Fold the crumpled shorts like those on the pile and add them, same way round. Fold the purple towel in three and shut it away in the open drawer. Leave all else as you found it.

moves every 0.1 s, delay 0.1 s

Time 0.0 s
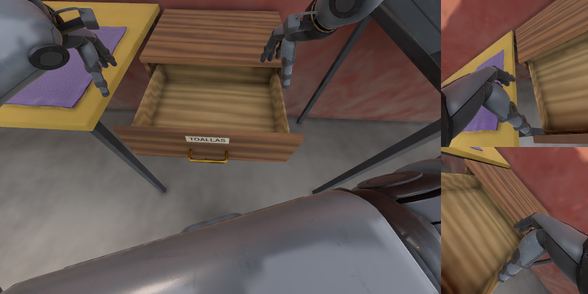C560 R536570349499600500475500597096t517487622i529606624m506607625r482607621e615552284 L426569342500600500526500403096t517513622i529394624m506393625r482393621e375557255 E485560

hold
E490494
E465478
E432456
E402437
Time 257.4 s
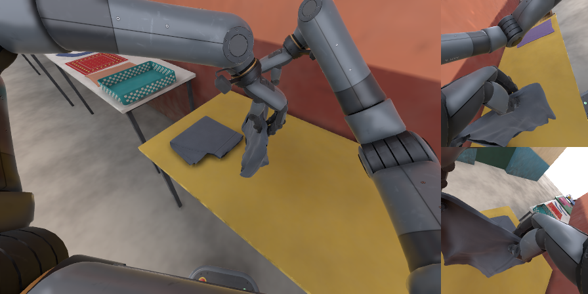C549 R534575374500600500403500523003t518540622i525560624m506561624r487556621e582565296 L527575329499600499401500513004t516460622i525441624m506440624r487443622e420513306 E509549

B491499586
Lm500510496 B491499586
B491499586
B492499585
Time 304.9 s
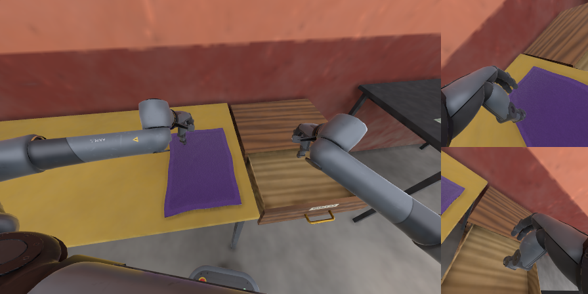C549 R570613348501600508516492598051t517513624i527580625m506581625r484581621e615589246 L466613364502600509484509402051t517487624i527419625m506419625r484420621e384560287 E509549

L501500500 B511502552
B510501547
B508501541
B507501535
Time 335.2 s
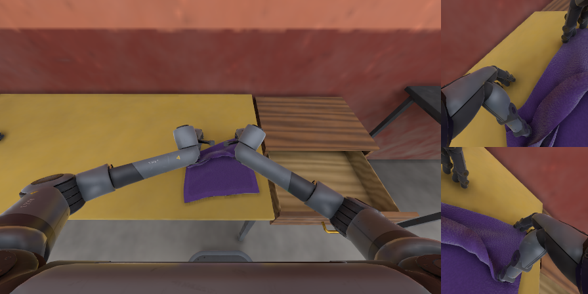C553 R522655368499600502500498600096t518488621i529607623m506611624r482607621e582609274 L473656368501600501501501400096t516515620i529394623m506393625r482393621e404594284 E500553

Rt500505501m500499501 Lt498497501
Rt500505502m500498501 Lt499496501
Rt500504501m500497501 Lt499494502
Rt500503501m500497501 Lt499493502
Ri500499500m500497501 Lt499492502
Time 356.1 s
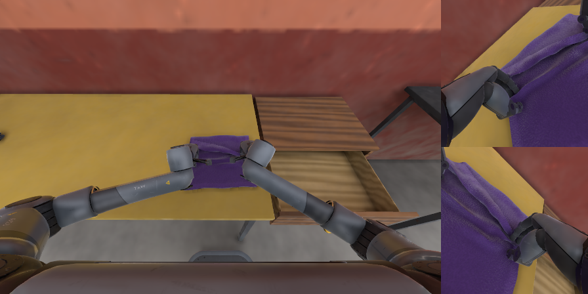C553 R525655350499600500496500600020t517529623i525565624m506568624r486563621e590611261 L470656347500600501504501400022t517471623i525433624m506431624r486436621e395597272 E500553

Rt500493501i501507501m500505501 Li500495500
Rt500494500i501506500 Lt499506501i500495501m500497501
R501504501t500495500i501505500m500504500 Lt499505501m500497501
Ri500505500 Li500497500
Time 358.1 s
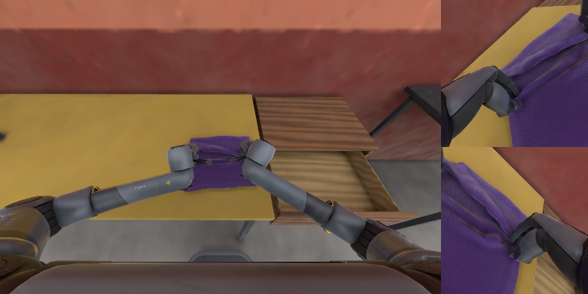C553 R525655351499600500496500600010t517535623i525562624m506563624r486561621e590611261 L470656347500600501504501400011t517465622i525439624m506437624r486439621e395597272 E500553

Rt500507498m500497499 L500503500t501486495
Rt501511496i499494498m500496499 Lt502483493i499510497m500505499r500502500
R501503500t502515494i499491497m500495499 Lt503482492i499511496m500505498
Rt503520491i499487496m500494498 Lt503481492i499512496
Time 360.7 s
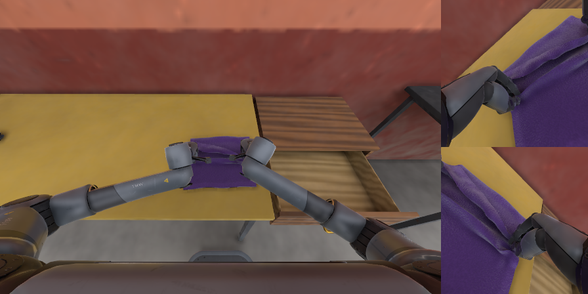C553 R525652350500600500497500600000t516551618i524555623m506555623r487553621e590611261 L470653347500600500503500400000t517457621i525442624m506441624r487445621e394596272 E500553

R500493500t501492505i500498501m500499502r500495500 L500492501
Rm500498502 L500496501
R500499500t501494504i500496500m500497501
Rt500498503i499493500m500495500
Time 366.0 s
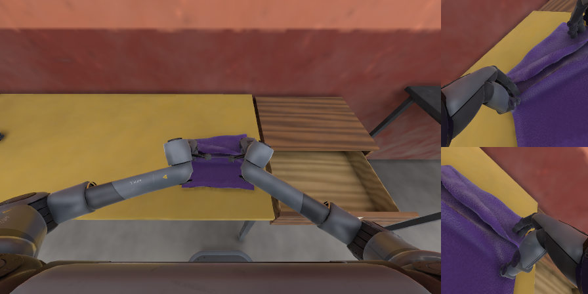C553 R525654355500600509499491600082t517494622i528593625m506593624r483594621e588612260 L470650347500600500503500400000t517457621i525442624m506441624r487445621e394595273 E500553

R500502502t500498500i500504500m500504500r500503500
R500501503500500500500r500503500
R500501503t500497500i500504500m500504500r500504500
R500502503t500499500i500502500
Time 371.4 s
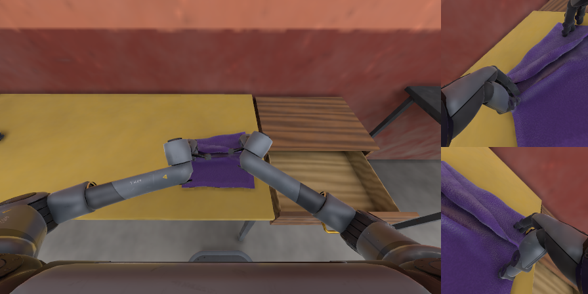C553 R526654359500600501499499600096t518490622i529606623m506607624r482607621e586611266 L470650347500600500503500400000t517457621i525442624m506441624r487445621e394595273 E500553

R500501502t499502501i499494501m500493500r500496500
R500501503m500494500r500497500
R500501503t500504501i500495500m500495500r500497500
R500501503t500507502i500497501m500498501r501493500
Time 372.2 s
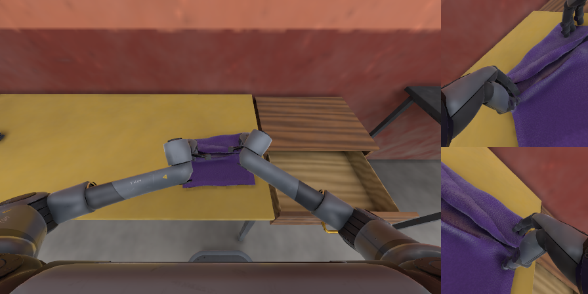C553 R525654361500600502499498600067t517511626i528592626m506596625r483595621e585611267 L470650347500600500503500400000t517457621i525442624m506441624r487445621e394595273 E500553

R500501503t501517497i499487500m500492500r500496500
R501501502t501516494i499481496m500483498r501490500
R501502502t500508496i499487498m500487499r501490500
R501502503t499495500i500497499m500495500r500495500
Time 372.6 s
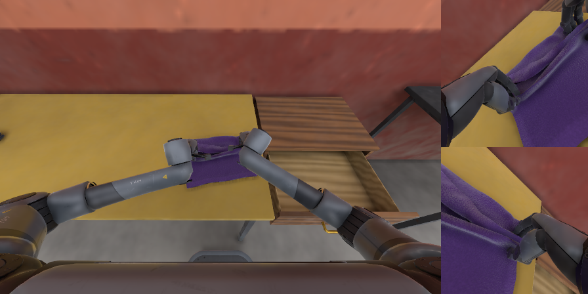C553 R525654362500600501499499600025t518535621i526574625m506580624r484588621e585610268 L470650347500600500503500400000t517457621i525442624m506441624r487445621e394595273 E500553

R500501503t499485503m500499501r501493500
R500500503t499476503i501512500m500506501r500499500
R500501504t499487501i500505500m500500501r501494500
R500501504t499489500i501509500m500505500r500501500
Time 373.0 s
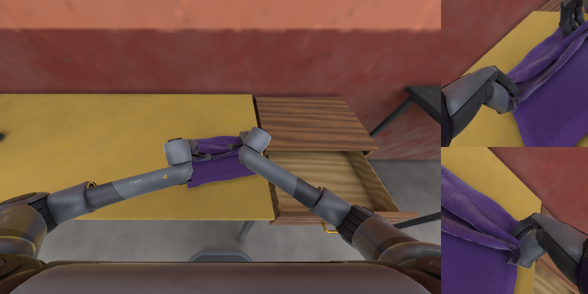C553 R525654364500600501499499600044t517518624i526577625m506579624r484582621e584610269 L470650347500600500503500400000t517457621i525442624m506441624r487445621e394595273 E500553

R500500503t500497500i500504500m500502500r500499500
R500501503t500498500i501505500m500503500r500501500
R500501504t500503500i500501500r500496500
R500500504t500509499i500495500m500498500r501494500
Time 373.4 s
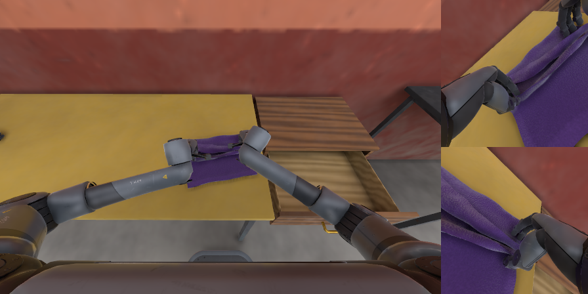C553 R525654365500600501499499600052t517513623i527581624m506581624r484581621e584610270 L470650347500600500503500400000t517457621i525442624m506441624r487445621e394595273 E500553

R500501503t501517498i499490500m500495500
R500501503t502525495i499486498m500492499
R500501503t502527493i499483497m500490499r500496500
R500501503i499486497m500491498r501494500
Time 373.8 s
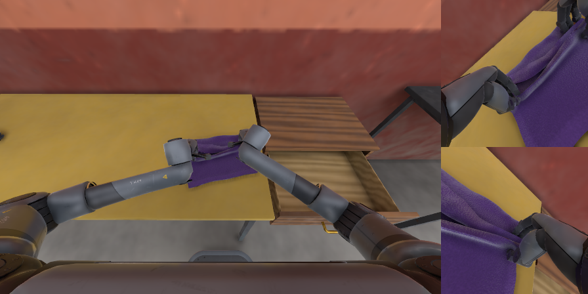C553 R525654366500600501499499600022t518534620i526570624m506575624r485575621e583610271 L470650347500600500503500400000t517457621i525442624m506441624r487445621e394595273 E500553

R500500503t501509497m500493499r501493500
R501501503t500503500i500495499m500496500r501493500
R501501503t500501501i500496500m500497501r500495500
R501500504t500501501r500496500
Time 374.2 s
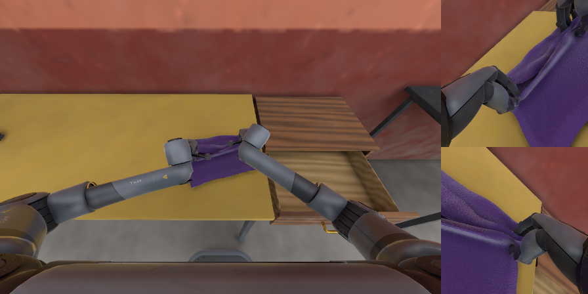C553 R525654367500600501499499600010t518539620i525564623m506567623r486567621e583610272 L470650347500600500503500400000t517457621i525442624m506441624r487445621e394595273 E500553

R501501504t501506499i499494499m500496500r500496500
R500501504r500496500
R500501503t501512496i499491498m500495499
R501501503t501515494i499489497m500494498r500497500
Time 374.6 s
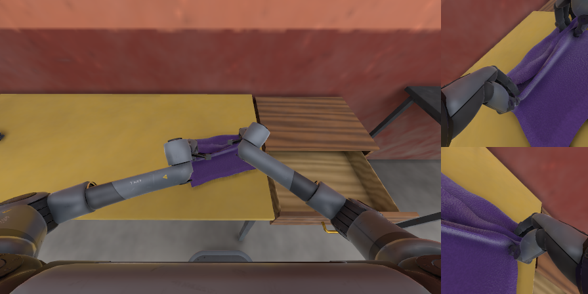C553 R525654369500600501499499600009t518538621i525563623m506565624r486563621e582609273 L470650347500600500503500400000t517457621i525442624m506441624r487445621e394595273 E500553

R501501503t502519492i499487496m500493498
R501501504t502520492i499487496m500493498r500498500
hold
R501501502t502521491i499486495m500493497r500498499
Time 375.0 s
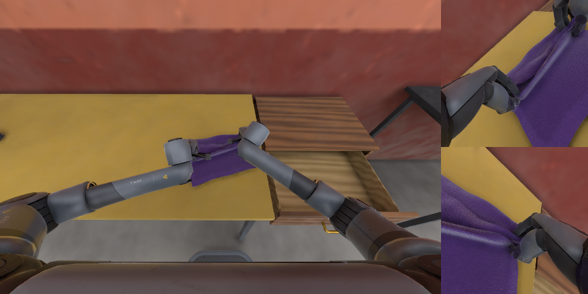C553 R525654370500600501499499600007t518539621i525561624m506563624r486561622e582609274 L470650347500600500503500400000t517457621i525442624m506441624r487445621e394595273 E500553

Rt502520491i499486495r500497499
Rt502519493i499487496m500493498
Rt502518493i499488496
Rt502517493
Rr500499500
R501502500t501513495i499490497m500494498r500500501
R501502499t500504499i500495499m500497499r500503500
R501502498t499490501i500504500m500503500r499509500
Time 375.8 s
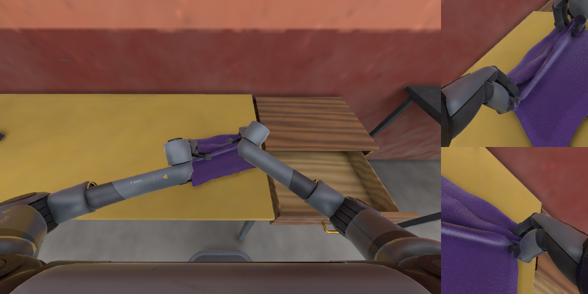C553 R525654370500600501499499600007t518539622i525562624m506563624r486558621e581609274 L470650347500600500503500400000t517457621i525442624m506441624r487445621e394595273 E500553

R501502497t499492502i500501500m500499500r500505500
R501502496501501500500t499487501i501507500m500505500r499507500
R501502496t499493501i500504500m500502500r500502500
R500502496t500490500i501509500m500508500r499506500
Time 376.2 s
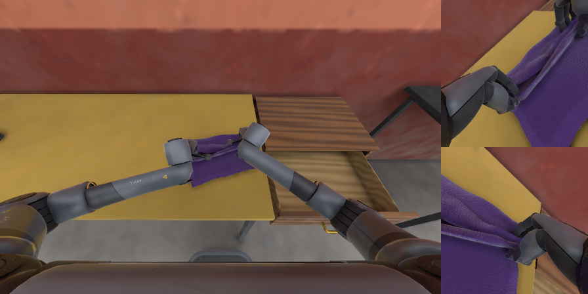C553 R525654369500600502500498600022t517527623i525566624m506566624r486566621e582609273 L470650347500600500503500400000t517457621i525442624m506441624r487445621e394595273 E500553

R500502497t500499500i501506501m500504500r500502500
R500502497t500495500i501511501m500509500r499507500
R500501497t500499500i501507501m500506501r500503500
R500502496t500494500i501512500m500511500r499507500
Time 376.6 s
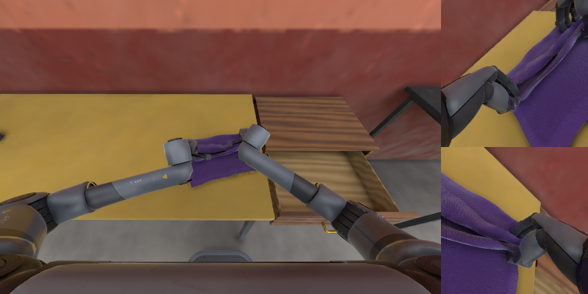C553 R525654368500600502500498600035t517522624i526573625m506574624r485571621e582610272 L470650347500600500503500400000t517457621i525442624m506441624r487445621e394595273 E500553

R500502496500500500500t500498500i501507500m500505500r500502500
R500502497t500493500i501510499m500509500r499506500
R500502497t500497500i501506499m500505500r500503500
R500502497500500500500t500492500i501509499m500509500r499507500
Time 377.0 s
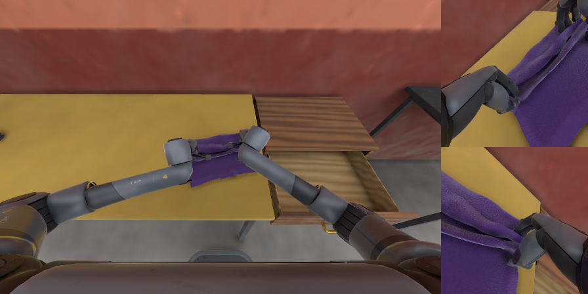C553 R525654366500600503500497600049t517517624i527583624m506582624r485577621e583610271 L470650347500600500503500400000t517457621i525442624m506441624r487445621e394595273 E500553

R500502497t500496500i500505500m500505500r500503500
R500502496501499500500t500491500i501508500m500508500r499507500
R500502496i500503500m500504500r500503500
R500502497t501489500i501506500m500506500r499506500
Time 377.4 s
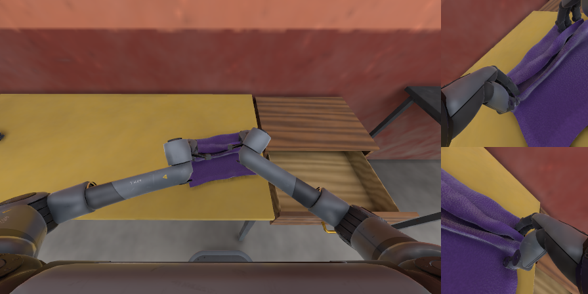C553 R526655365500600504499496600063t517510624i528591624m506590624r484583621e584611269 L470650347500600500503500400000t517457621i525442624m506441624r487445621e394595273 E500553

R500502497i500503500m500503500
R499502496t501490499i500505500m500506500r499506500
R499502496t500492499r500505500
R499502496t500491499i500505500m500505501r500505500
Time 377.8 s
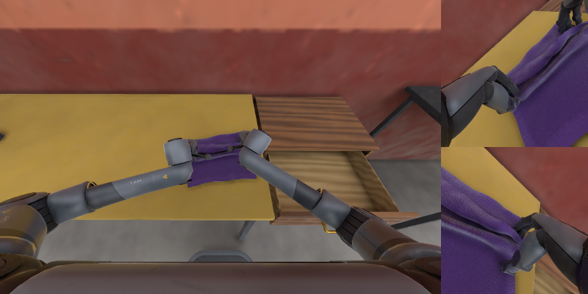C553 R526655364500600504499496600079t517500623i528595624m506595624r484589621e584611268 L470650347500600500503500400000t517457621i525442624m506441624r487445621e394595273 E500553

R500502496501500501500m500504501r500504500
R500502496t500494499i500504500m500504500r500505500
R500502497500500500500t500495499i500503500m500504500r500505500
R500502497t500495500i500504500m500504500r500505500
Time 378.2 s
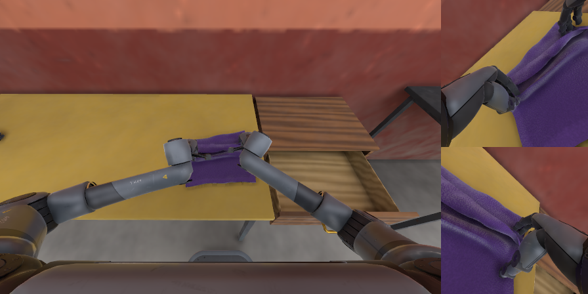C553 R526655363500600505499495600092t517492622i529600624m506600624r483595621e585611267 L470650347500600500503500400000t517457621i525442624m506441624r487445621e394595273 E500553

R499502496500500500500t500497500i500502500
R499502496t500497499i500503500m500504500r500504500
R500502496t500499499
R500503496t501496499i500503499m500505500r500505500
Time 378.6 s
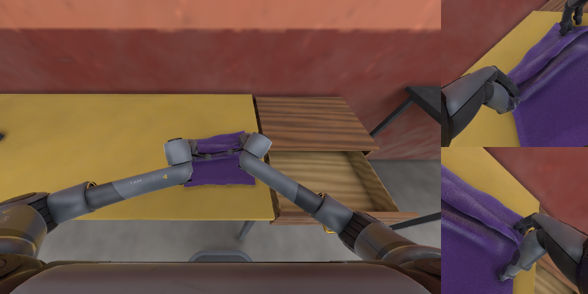C553 R525655361500600505499495600096t517489622i529605624m506605624r483601621e585612266 L470650347500600500503500400000t517457621i525442624m506441624r487445621e394595273 E500553

R500502496501500500500t500498499i500500499m500501500r500501500
R500502496t501495498i500504498m500505500r500505500
R500503496
Rt501497499
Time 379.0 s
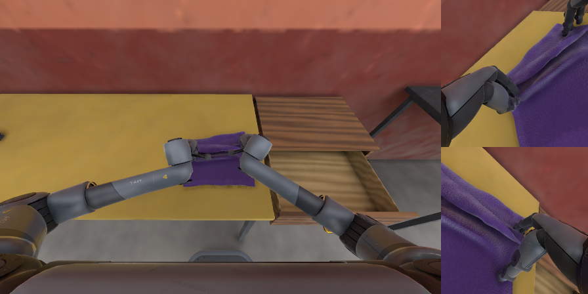C553 R526655360500600506499494600096t517487621i529604624m506609625r482605621e585612264 L470650347500600500503500400000t517457621i525442624m506441624r487445621e394595273 E500553

R499502498t501500500i501506498
Rt501502501m500501500
Rt501503501
Rt501503501i500500499m500499500
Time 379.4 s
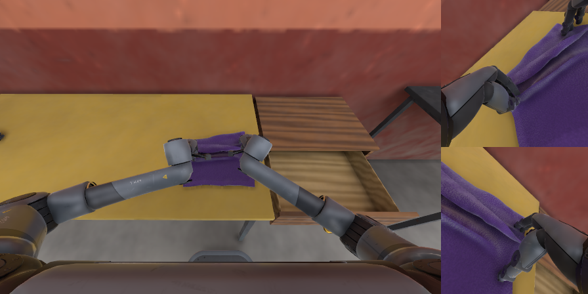C553 R526655360500600506499494600096t517488621i529609622m506610625r482607621e585612264 L470650347500600500503500400000t517457621i525442624m506441624r487445621e394595273 E500553

Rt501503501i500498501
Rt501503501i500498501m500498500
Rt501503500
Rm500498499
Rm500498500
Rt500503501m500498500
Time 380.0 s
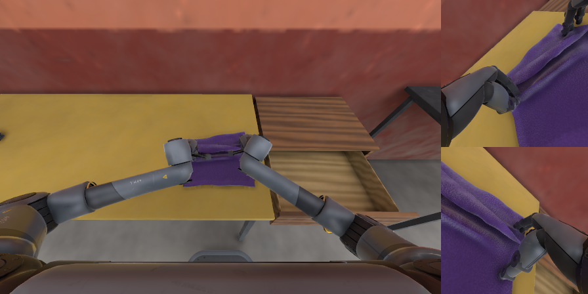C553 R526655360500600506499494600096t518490622i529606623m506608624r482607621e586612264 L470650347500600500503500400000t517457621i525442624m506441624r487445621e394595273 E500553

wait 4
R500498500t500503501i500498501m500497501r500498500
R500496499t500505501i500497501m500495501r500497500
R500493499500499500500t500504501m500495501
R500490499t499500501i500497501m500496500r500496500
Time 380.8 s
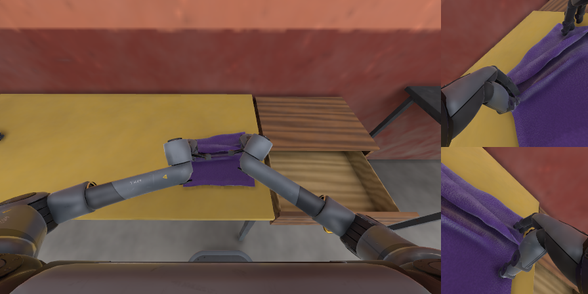C553 R526654359500600506499494600095t518493623i529605624m506605625r482605621e586612264 L470650347500600500503500400000t517457621i525442624m506441624r487445621e394595273 E500553

R499487499499499500500t499498501m500498500
R499488499t499501500i500496500r500499500
R499491499499499500500t500504501i500499501r500497500
R499494499499499500500t500511502i500496501m500498500r500495500
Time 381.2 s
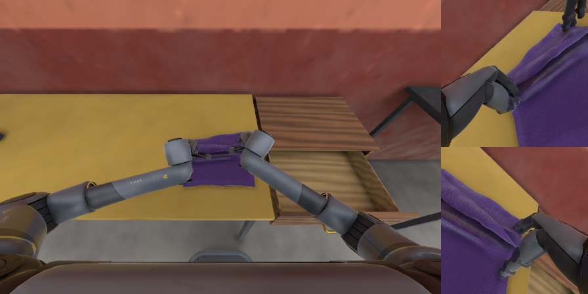C553 R526649359500600505498495600092t517493624i529601625m506601625r482602621e586611265 L470650347500600500503500400000t517457621i525442624m506441624r487445621e394595273 E500553

R499496496t500501500i500496500m500496500r500497500
R498498493499500500500t500501499m500496500r500496500
R497499490t500502499m500496500r500496500
R497499490499499500500t500504499i500497500m500496500r501494500
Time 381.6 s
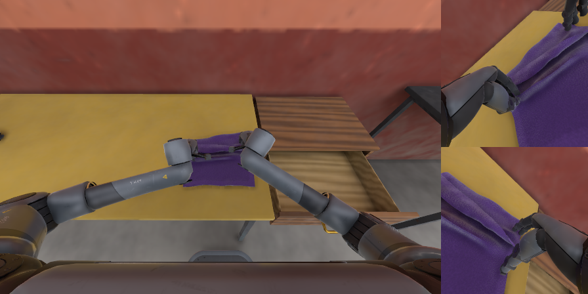C553 R525648357500600503497497600082t517498625i528596625m506598625r483598621e587611265 L470650347500600500503500400000t517457621i525442624m506441624r487445621e394595273 E500553

R498500490t500505499i500496500m500496500
R498500491t500502500i499494500m500493500r500496500
R498500493t500503500i500497500m500495500r500496500
R499501496499499500500t500503500i500497500m500495500r500496500
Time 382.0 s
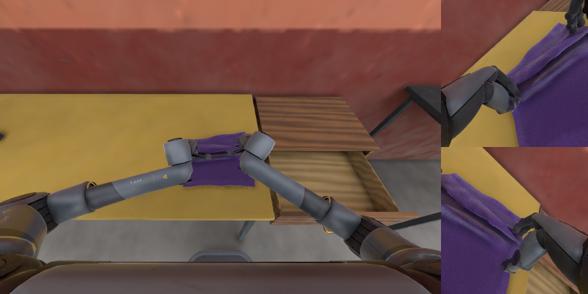C553 R524647353500600503496497600071t517504624i528591625m506592625r483592621e587612262 L470650347500600500503500400000t517457621i525442624m506441624r487445621e394595273 E500553

R499503498i500496500m500495500r500496500
R500506499t500503500m500495500r500496500
R500508499t500503500i500496500m500496500r500496500
R500509499i500496500
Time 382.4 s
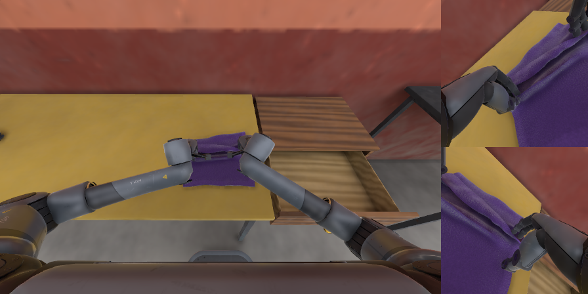C553 R523649352500600502495498600063t517507624i527587625m506586625r484586621e587612262 L470650347500600500503500400000t517457621i525442624m506441624r487445621e394595273 E500553

R500508500499500500500t500499500i500500499r500497500
R500506502t500508500i500496500m500497500r500495500
R500504503t500500499i500499500m500499500r500500499
R500504503t500503499i500496500m500498499r500498500
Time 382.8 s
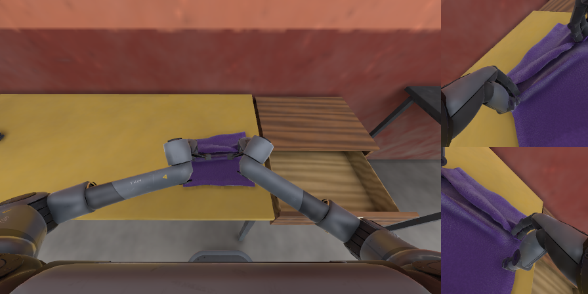C553 R523652352500600501496499600058t517509624i527584625m506583625r484582621e587612262 L470650347500600500503500400000t517457621i525442624m506441624r487445621e394595273 E500553

R500503503t500498500i500501500m500501500r500502500
R500502502
hold
R500500501r500501500
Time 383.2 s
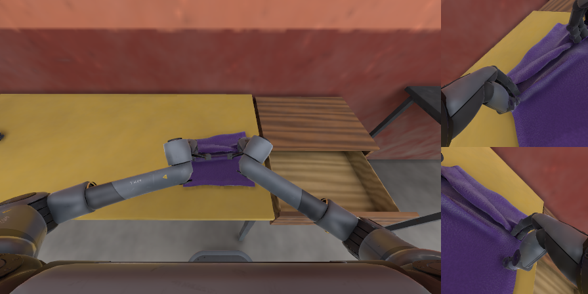C553 R523653353500600501495499600055t517510624i527582625m506583625r484582621e586612262 L470650347500600500503500400000t517457621i525442624m506441624r487445621e394595273 E500553

hold
Ri500501500
hold
R500501499501500500500
R500502499502500500500i500501500
R500502499502500500500
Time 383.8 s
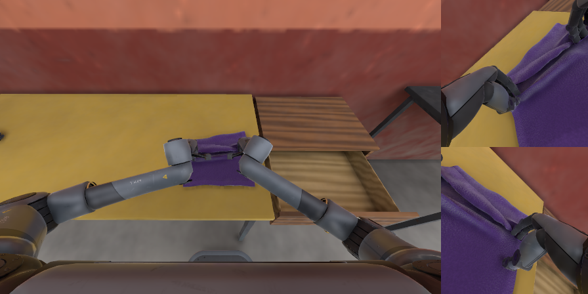C553 R523653353500600502495498600056t517510624i527583625m506583625r484583621e586613262 L470650347500600500503500400000t517457621i525442624m506441624r487445621e394595273 E500553

R500502500502500500500
R500503500
R500503500
R500503500
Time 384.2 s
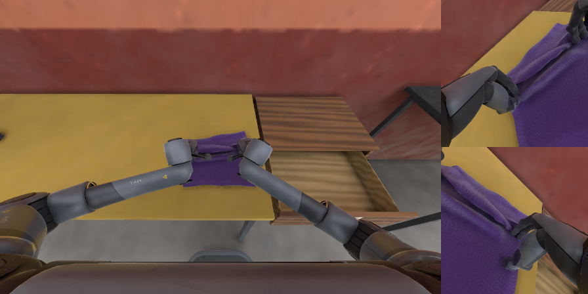C553 R523654353500600504495496600057t517510624i527583625m506583625r484583621e587613261 L470650347500600500503500400000t517457621i525442624m506441624r487445621e394595273 E500553

hold
R500503500500500500500
Rt500499500i500503500m500503500r500502500
R500502501t500498499m500503499
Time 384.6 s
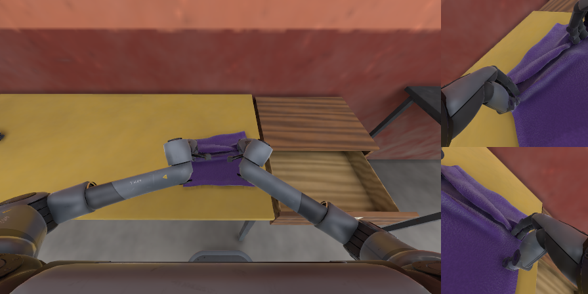C553 R523655353500600505495495600057t517510624i527583625m506583625r484583621e587613261 L470650347500600500503500400000t517457621i525442624m506441624r487445621e394595273 E500553

R500503502i500503500m500503499r500502500
R500503503t500495500i500505500m500505500r500503500
R500502503t500497500i500504500m500504500r500501500
R500502503t500494500i501508499m500507500r500504500
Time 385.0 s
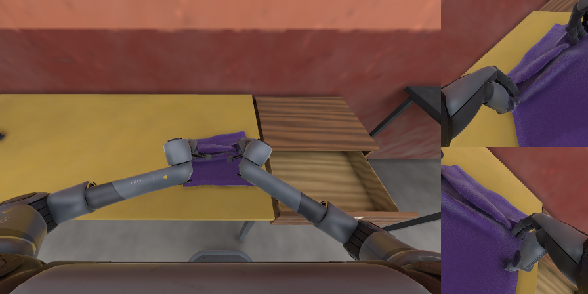C553 R523655354500600505495495600061t517508623i527585625m506586624r484586621e586613261 L470650347500600500503500400000t517457621i525442624m506441624r487445621e394595273 E500553

R500502503t500496500i501505500m500504501r500501500
R500502503t500491500i501509500m500508501r500505500
R500503503t500494500i500505500m500504501r500501500
R501503503t500491499i501508499m500508499r500505500
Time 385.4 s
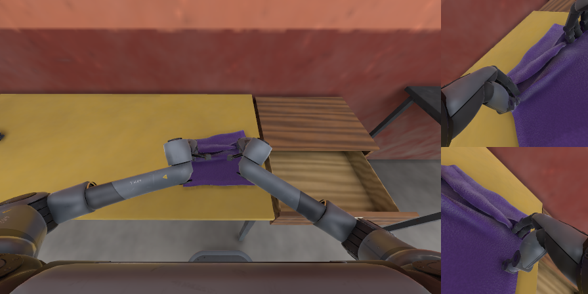C553 R523655355500600505495495600070t517504623i528591625m506591625r484589621e586613262 L470650347500600500503500400000t517457621i525442624m506441624r487445621e394595273 E500553

R501502502t500492499m500506499
R501503502t500490499i501508499m500508499r499506500
R500503502m500505500r500503500
R500502502t501490499i501506500m500506501r500504500
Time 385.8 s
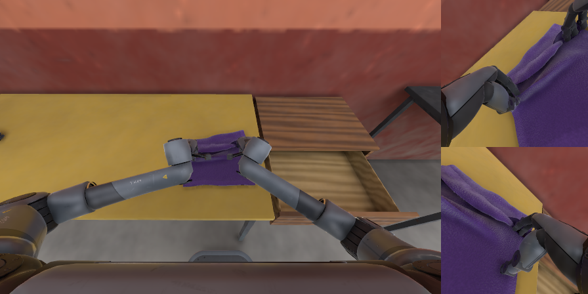C553 R523655356500600505495495600084t517498623i528598624m506598624r483594621e586613262 L470650347500600500503500400000t517457621i525442624m506441624r487445621e394595273 E500553

R501503502r500503500
R501503502t501491498i500504500m500505500r500504500
R500502502t501492497i500503499m500505500r500505500
R500503502
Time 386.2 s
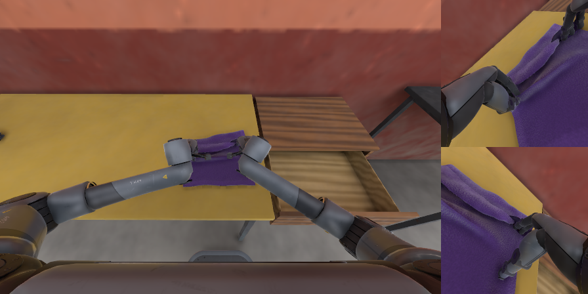C553 R523655357500600505495495600096t517490623i529604624m506603625r483598621e585613263 L470650347500600500503500400000t517457621i525442624m506441624r487445621e394595273 E500553

R500503502t500495498i500503499m500505500r500504500
R501502503t500496498i500504498m500505499r500503500
R501502503t500499499i500503499m500503499r500501500
R500503503t500499499i500504498m500505499r500503500
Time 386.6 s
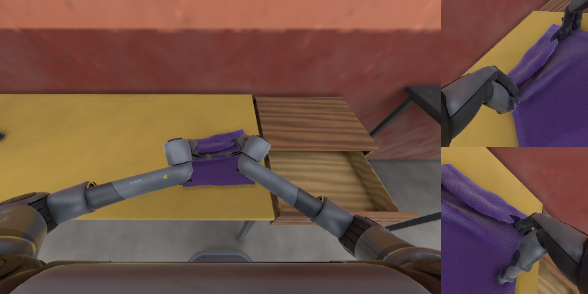C553 R523655358500600505495495600096t517484620i529606624m506607625r482604621e585613264 L470650347500600500503500400000t517457621i525442624m506441624r487445621e394595273 E500553

R500502503t500502501
R500502502t500503501m500503500
Rt500505502
Rt500506502m500501500
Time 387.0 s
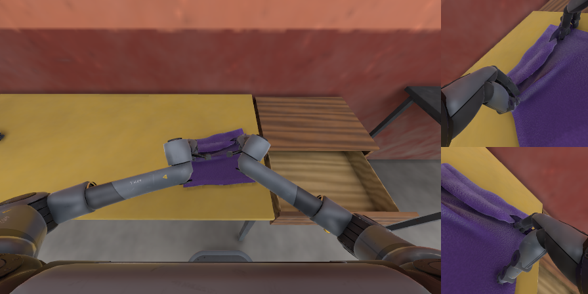C553 R523655359500600505496495600096t517485620i529606623m506610624r482607621e584613265 L470650347500600500503500400000t517457621i525442624m506441624r487445621e394595273 E500553

Rt500507502
Rm500499501
Rt501506502
Rm500498500
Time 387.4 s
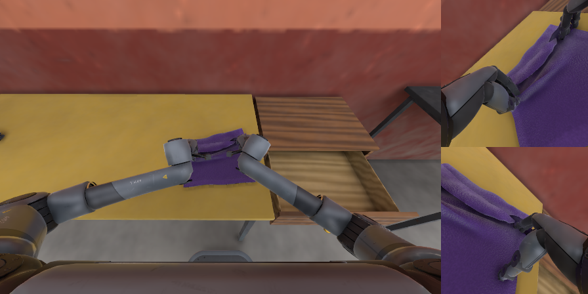C553 R523655359500600505496495600096t517489622i529606623m506610624r482607621e584613265 L470650347500600500503500400000t517457621i525442624m506441624r487445621e394595273 E500553

Rt501504501m500498500
Rt501503500m500497500
Rt500502500m500497501
hold
Rm500497501
Rt501502500m500497501
Rm500497501
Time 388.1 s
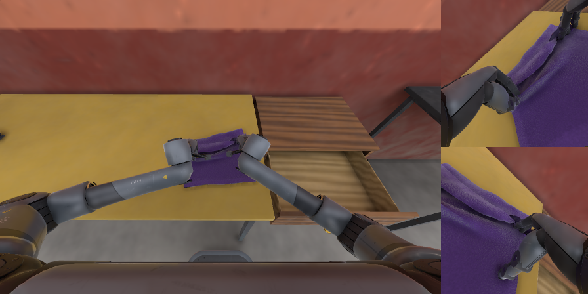C553 R523655359500600505496495600096t517490622i529606624m506608624r482607621e584613265 L470650347500600500503500400000t517457621i525442624m506441624r487445621e394595273 E500553

R500500500t501506502i500501500m500492501r500496500
Rt500502501i500504499m500495501r500499500
R500499500t500506502i500499500m500492500r500496500
R501496500499500500500t500502500i500501499m500497500r500501500
R501493500t500503500i500499500m500495499r500498500
